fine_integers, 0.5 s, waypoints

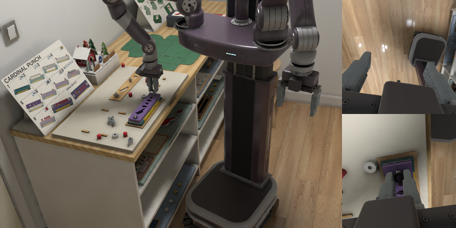R 186 -320 85, 0 0 -100, -26 96 0, 18. L 364 424 340, 0 0 -100, 0 -100 0, 94. Base. Camera 1393 782 1048, -63 -53 -56, -60 80 -7
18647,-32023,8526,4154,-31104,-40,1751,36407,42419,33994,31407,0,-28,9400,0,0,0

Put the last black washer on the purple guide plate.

18704,-32265,7495,4152,-31097,-37,36,36416,42335,34017,31412,-5,-9,9400,-15,-29,9
